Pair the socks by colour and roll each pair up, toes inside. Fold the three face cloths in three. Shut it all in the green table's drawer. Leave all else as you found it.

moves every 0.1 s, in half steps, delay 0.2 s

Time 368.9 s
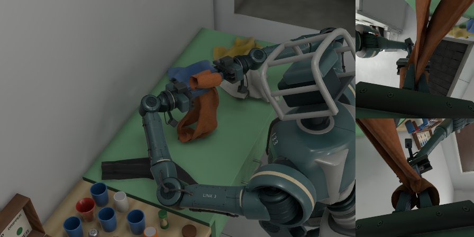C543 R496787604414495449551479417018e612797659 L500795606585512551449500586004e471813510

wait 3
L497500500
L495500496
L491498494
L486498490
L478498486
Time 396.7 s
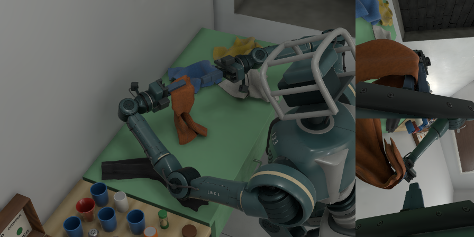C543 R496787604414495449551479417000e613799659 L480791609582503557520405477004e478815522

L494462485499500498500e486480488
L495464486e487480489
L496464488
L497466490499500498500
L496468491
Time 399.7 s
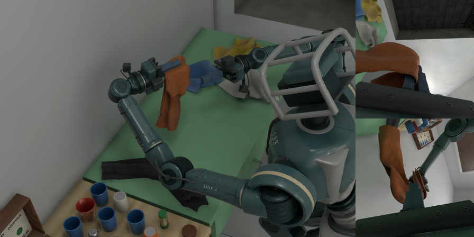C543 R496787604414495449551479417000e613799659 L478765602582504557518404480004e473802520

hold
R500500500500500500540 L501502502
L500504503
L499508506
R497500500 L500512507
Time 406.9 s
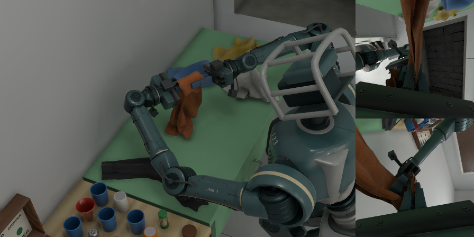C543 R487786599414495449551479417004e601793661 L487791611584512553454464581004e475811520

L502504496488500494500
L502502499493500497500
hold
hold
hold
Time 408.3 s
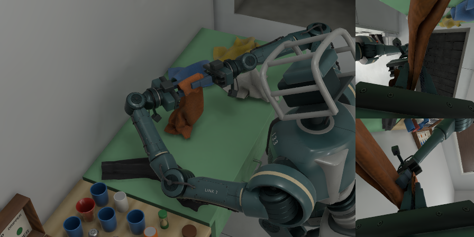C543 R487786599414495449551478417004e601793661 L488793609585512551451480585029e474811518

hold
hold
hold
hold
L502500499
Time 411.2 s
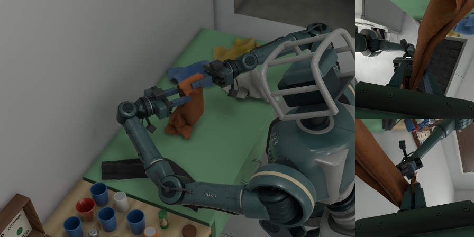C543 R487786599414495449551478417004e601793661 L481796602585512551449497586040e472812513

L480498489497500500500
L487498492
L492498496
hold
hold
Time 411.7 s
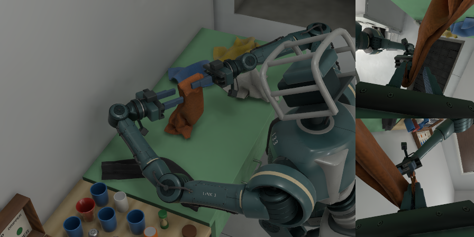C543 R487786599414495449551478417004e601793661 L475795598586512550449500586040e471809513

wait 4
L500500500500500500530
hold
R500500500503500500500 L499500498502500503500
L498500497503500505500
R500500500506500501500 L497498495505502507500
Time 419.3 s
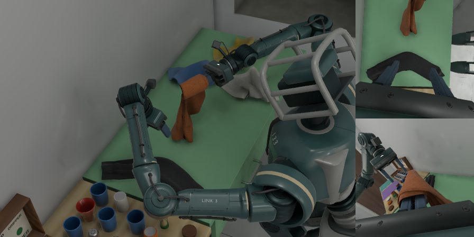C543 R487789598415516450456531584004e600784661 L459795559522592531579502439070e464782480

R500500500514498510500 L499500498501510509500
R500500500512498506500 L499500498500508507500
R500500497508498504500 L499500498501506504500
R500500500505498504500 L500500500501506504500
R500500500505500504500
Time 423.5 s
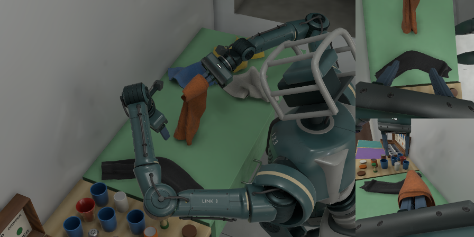C543 R487791598418532452442457569004e597782661 L459795558517594531570511429070e464781479

R500500500531488520500e502494499
R500500500530488518500
R500498500531488520500
R500500500531488520500
R500500500530488518500
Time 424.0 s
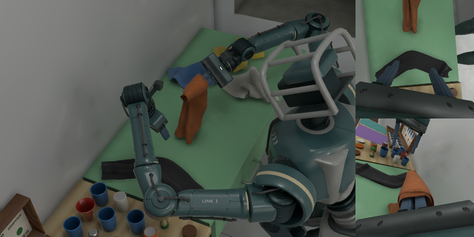C543 R487791598419533452445430546004e597782660 L459795558517594531570511429070e464781479

R500500500532488517500
R500500500533486518500
R500500500531486520500
R500500500530488518500
R500500500530488518500
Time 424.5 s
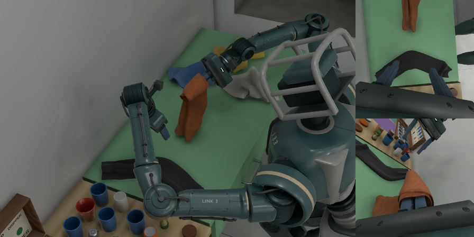C543 R487791598419533452455412515004e597783661 L459795558517594531570511429070e464781479

R500500500531488520500
R500500500530488518500
R502500499529488516500
R500500500529490516500
R500500500525490514500
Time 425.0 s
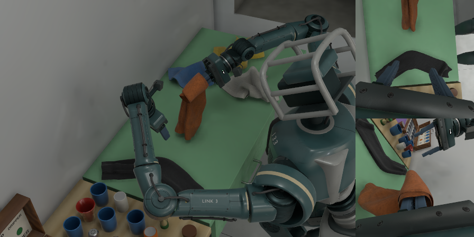C543 R487791598419532452472405484004e597784661 L459795558517594531570511429070e464781479

R500500500521492512500e502492499
R500500500517494510500
R500498500513494508500
R500500500508496504500
R500500500504498502500
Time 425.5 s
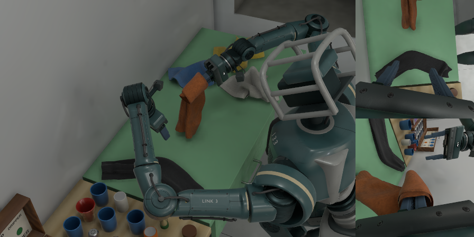C543 R487791598418533452486409462004e597783661 L459795558517594531570511429070e464781479

hold
hold
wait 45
R500500500502500503500
R500500500505498504500
R500500500507496507500
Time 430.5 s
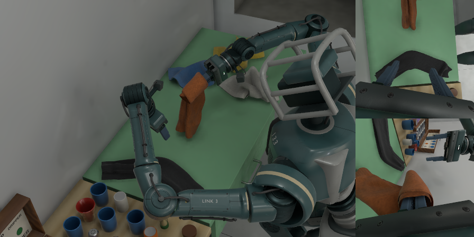C543 R487791598419533452489410458004e597783661 L459795558517594531570511429070e464781479

R500498500511496509500
R500498500514494512500
R500498500519494516500
R500498500522492521500
R500496500525490521500
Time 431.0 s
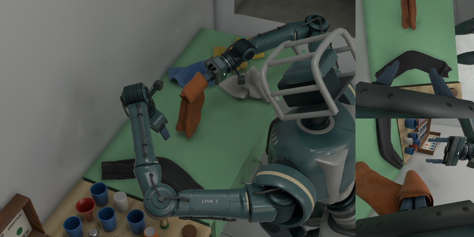C543 R487791598418530452498414449004e597784661 L459795558517594531570511429070e464781479

R500496500526490523500
R500496500527490525500
R499494498527490525500
R499494498526492526500
R500494500524494527500
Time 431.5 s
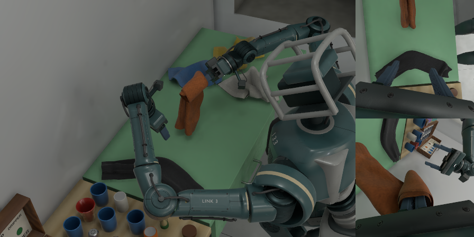C543 R487790598416524451521431430004e598786661 L459795558517594531570511429070e464781479

R500490503521494529500
R500488503519496531500
R500490503519496531500
R500490503519496531500
R498492501520496532500
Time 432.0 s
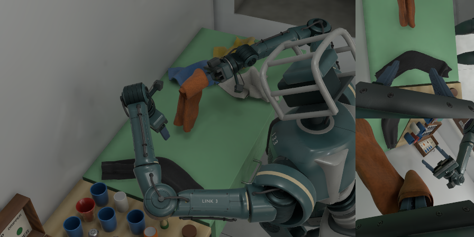C543 R487787598414512451540456420004e600788661 L459795558517594531570511429070e464781479

R500494500522498531500
R500496500524500527500
R500496500526502526500
R500496500527502525500
R500498500527502525500
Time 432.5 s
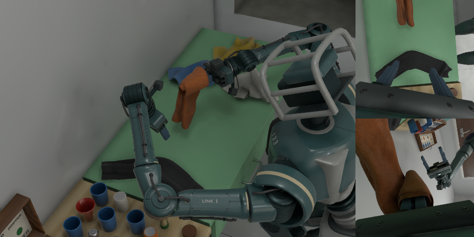C543 R487785598413498450550487414004e601793661 L459795558517594531570511429070e464781479

R500498500527502525500
R500498500527502525500
R500498500526502523500
R500498500524502520500
R500498500520502518500
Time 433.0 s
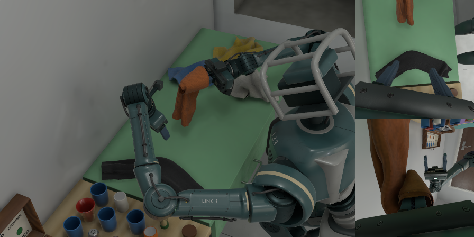C543 R487785598414490450547521414004e600800661 L459795558517594531570511429070e464781479

R499498498518502514500
R500500500514502512500
R500500500509500509500
R500500500505500504500
hold
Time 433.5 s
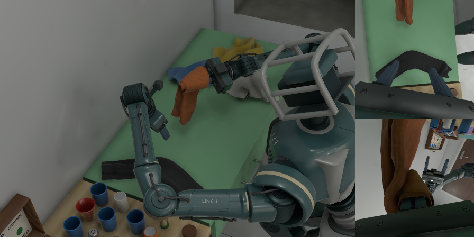C543 R487784598414486450541542419004e600803660 L459795558517594531570511429070e464781479

hold
hold
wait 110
R500500500506500505500
R500500500517502510500
R500500500533506518500
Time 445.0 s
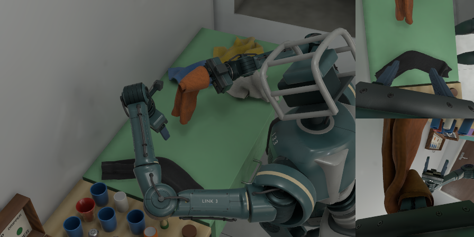C543 R487784598415486450540544420004e600803660 L459795558517594531570511429070e464781479

R500500500544508528500
R500500500552508532500
R500500500559508534500
R500500500562510535500
R500500500560510536500
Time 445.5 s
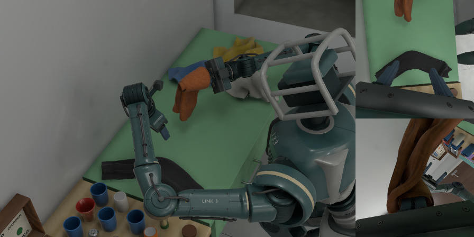C543 R487784598415486450522578441004e600803660 L459795558517594531570511429070e464781479

R500500500560510536500
R500500500560510536500
R500500500562510535500
R500500500562510535500
R500500500560508536500
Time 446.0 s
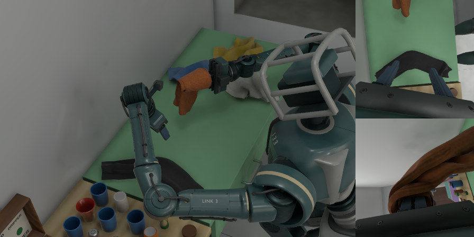C543 R487784598415486450487599494004e600803660 L459795558517594531570511429070e464781479

R500500500560508536500e503490500
R500500500558510533500
R502498499559510534500
R502500499540506525500
R500500500522504514500
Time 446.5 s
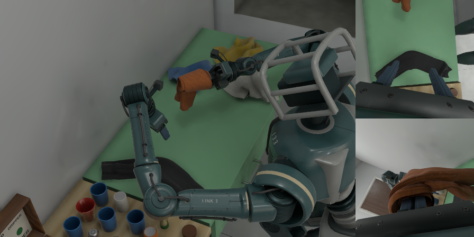C543 R487784598415486450460578547004e600799661 L459795558517594531570511429070e464781479

R500500500512502506500
hold
hold
hold
hold
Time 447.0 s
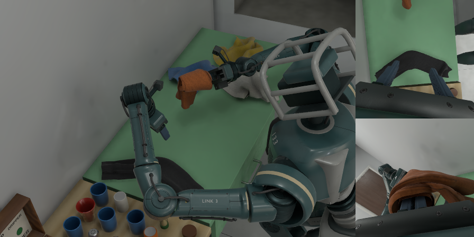C543 R487784598415486450454566559004e600798661 L459795558517594531570511429070e464781478

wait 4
R498504494502498499500
R496510483502494496500
R494520470504490495500
R489532456507486493500e466522500
R487536458507488490500e462516498
R487530468507494490500e467516499
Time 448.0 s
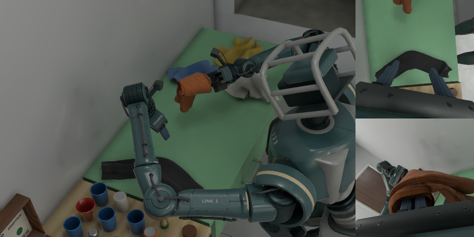C543 R486787595416489446454567558004e597800661 L459795558517594531570511429070e464781478

R485528472507496490500e468522496
R480532475507500490500e468524496
R475532479509504491500e463524492
R472528485507508490500e464524491
R470522492507510490500e463520489
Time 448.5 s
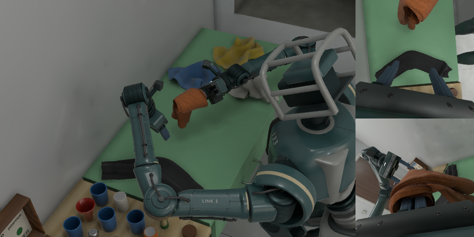C543 R481796585420501440456567560004e587806660 L459795558517594531570511429070e464781479

R468518496507514490500e464512491
R471512501506514491500e471506494
R480506502505512494500e477502495
R490502503e488502496
R497500500502502499500e497502500
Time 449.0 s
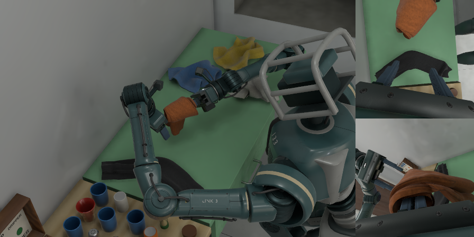C543 R473802583415512449469567568004e578810657 L459795558517594531570511429070e464781479

hold
hold
hold
R500500500
hold
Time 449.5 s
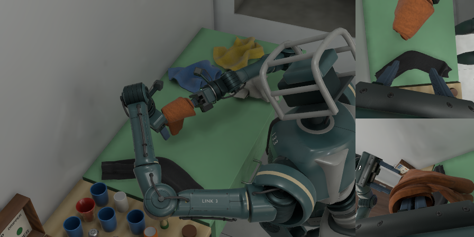C543 R472802583413514452472566570004e576810657 L459795558517594531570511429070e464781479

hold
hold
hold
hold
R498504497
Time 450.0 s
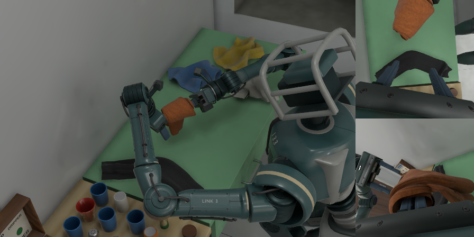C543 R472802583413514452472566570004e576810657 L459795558517594531570511429070e464781479

R495508493500502497500
R491518487502502496500
R489526481503502493500
R485534479506504491500
R482542481506506488500
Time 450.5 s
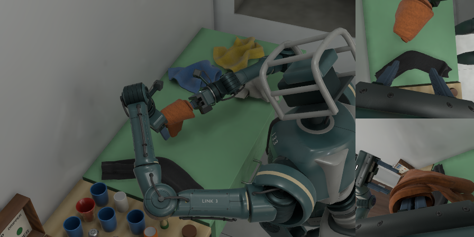C543 R471804582413516453474566570004e574812656 L459795558517594531570511429070e464781479

R481548487506506488500
R482548496508506487500
R487550506511506487500
R488550518515506490500
R490548527517504490500
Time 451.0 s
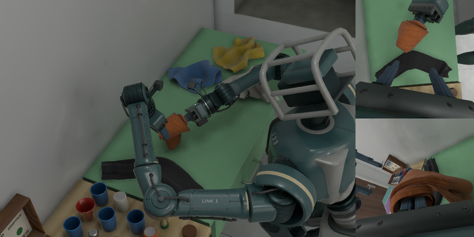C543 R466815578413527458484564575004e566817652 L459795558517594531570511429070e464781479

R492544533520502491500
R491536536521500495500
R490530534522498499500
R490524531521496502500
R490522531521496502500
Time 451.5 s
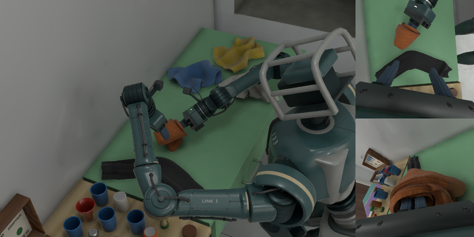C543 R463828585415540466491552585004e566815653 L459795558517594531570511429070e464781479

R491518529521496502500
R492514527522494504500
R494510526521492505500
R493510525521492505500
R492508523519494506500
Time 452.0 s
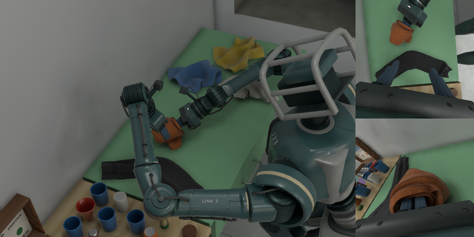C543 R461833593415544471486534593004e568811654 L459795558517594531570511429070e464781479

R493506522518494504500
R494502519515494504500
R496502512511496502500
R497502507507498503500
R498500504504498502500
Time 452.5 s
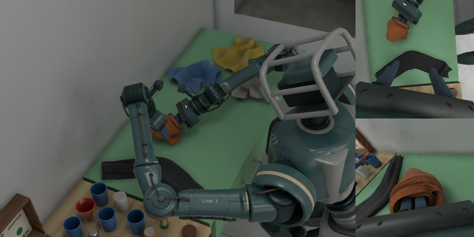C543 R459835599415545473478517596004e568808655 L459795558517594531570511429070e464781479

R500500503
hold
hold
hold
L503502505500502500486
L506502515502506499500
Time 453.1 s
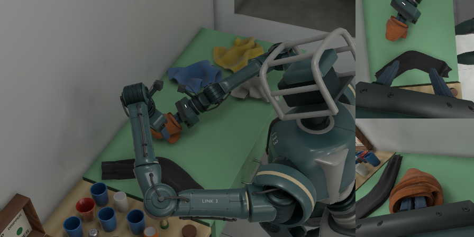C543 R458836601415545473477513596004e569807656 L459795558517594531570511429070e464781479

L511506529505514497500
L515510541507520495500
L517514552507522493500
L518518556509524491500
L515522558510524493500
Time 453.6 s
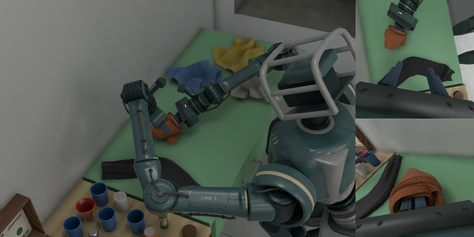C543 R458835601415545474477513596004e569807656 L462796566523592532561511422056e464783484

L513526560508524494500
L513528560508524494500
R500500500503500500500 L512530562508524494500
R500500500508496501500 L510532562507518495500
R500500500513492505500e497484502 L508538563503510498500e515506553
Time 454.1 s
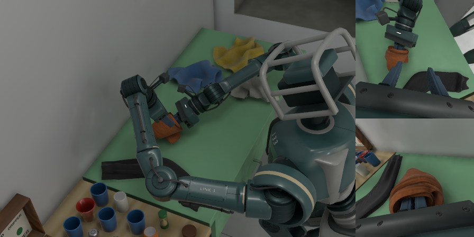C543 R458836601415546474477513596004e569807656 L466803582537588531543514411056e465787498

R500500500516490506500 L503542559
R500500500516492506500 L501540556
R500500500512494504500 L499532543
R500500500508496501500 L499518526
R500498500 L500508510
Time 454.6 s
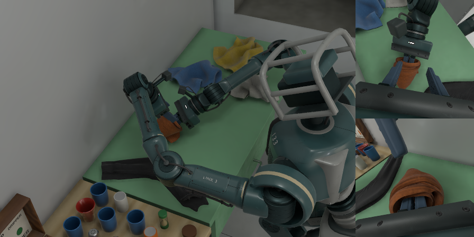C543 R458836601415545474470500596004e568804656 L467814598541586530537515408056e470790514

hold
hold
hold
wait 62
L501504502
L503508505
